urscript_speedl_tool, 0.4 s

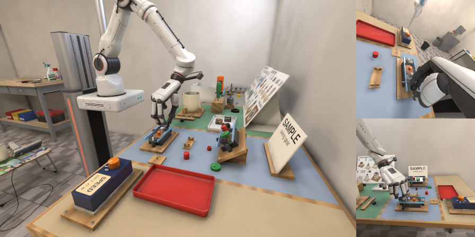R -56 274 704, 1 100 0, -80 1 -60, 15, tips 9 49 173, 34 84 177, 8 86 178, -15 61 79, -31 59 72. Base. Camera 340, -1 34 94, 100 3 0

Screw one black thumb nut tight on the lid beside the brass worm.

speedl(in_tool([-0.002, 0.000, -0.004, 0.00, 0.01, -0.04]), a=5)
rq_move(198)
set_thumb([0.022, -0.007, 0.005])
set_index([-0.001, 0.022, 0.002])
set_middle([0.001, 0.012, -0.001])
set_ring([0.002, -0.010, 0.019])
set_little([0.001, -0.005, 0.015])
set_base([0.000, 0.000, 0.000])
